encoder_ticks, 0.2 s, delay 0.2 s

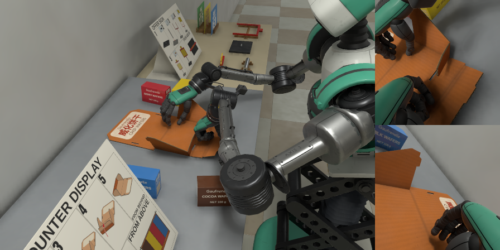R joints 40 32 -34 106 44 -57 0, 571 -65 23, 21 17 -96, 73 62 28, 26, tips 15 28 124, 21 68 125, 4 69 125, -12 68 121, -28 71 109. L joints 76 41 -79 121 58 -71 50, 407 5 10, -27 -3 -96, -82 52 21, 29, tips 16 -17 107, 16 -77 108, 6 -44 74, -10 -41 66, -21 -39 60. Torso joints 188. Base. Camera 271 911 683, 21 -81 -55, -97 -24 -1
2503,2416,1659,3258,2554,1401,2045,26,15,28,124,21,68,125,4,69,125,-12,68,121,-28,71,109,2908,2515,1147,3423,2710,1239,2622,29,16,-17,107,16,-77,108,6,-44,74,-10,-41,66,-21,-39,60,188,0,0,2048

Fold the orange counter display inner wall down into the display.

2491,2413,1652,3239,2552,1420,2034,50,17,5,126,21,68,126,4,69,125,-12,68,121,-28,71,109,2967,2388,1155,3217,2906,1078,2534,25,14,-19,105,16,-78,107,6,-44,74,-10,-41,66,-21,-39,60,187,0,0,2048
